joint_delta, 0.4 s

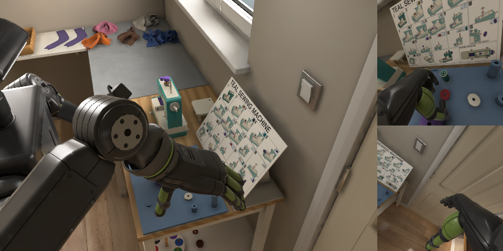R joints 8 117 32 111 -67 82 -146, 360 -336 510, 0 0 -100, 100 0 0, 96, tips 15 -12 123, 21 106 124, 4 106 125, -13 107 122, -28 104 102. L joints 26 30 -52 115 4 -89 90, 455 120 46, 12 -23 -97, -86 -51 1, 25, tips 16 -19 107, 16 -75 108, 6 -44 74, -10 -40 66, -21 -39 59. Torso joints 424. Base. Camera 261 -632 930, 22 73 -64, 96 -30 -1

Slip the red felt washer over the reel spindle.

L499502501497501505499500t500499500i500500500m500501499r500500500l500500500 B500500500
